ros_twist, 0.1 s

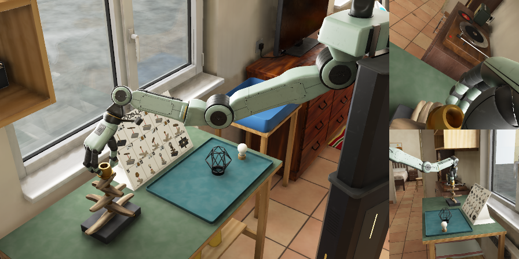R 469 668 269, 0 0 -100, -24 97 0, 40, tips 19 26 149, 31 85 150, 8 86 149, -13 49 76. Base. Camera -765 1050 1196, 72 -45 -53, -53 -85 0

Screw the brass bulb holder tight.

twist: {linear: {x: 0.005, y: 0.000, z: 0.002}, angular: {x: 0.00, y: 0.01, z: -1.01}}
gripper: {position: 0.025}
thumb: {thumb_x: 0.000, thumb_y: 0.000, thumb_z: 0.000}
index: {index_x: 0.000, index_y: 0.000, index_z: 0.000}
middle: {middle_x: 0.000, middle_y: 0.000, middle_z: 0.000}
ring: {ring_x: 0.000, ring_y: 0.000, ring_z: 0.000}
cmd_vel: {linear: {x: 0.000, y: 0.000}, angular: {z: 0.00}}
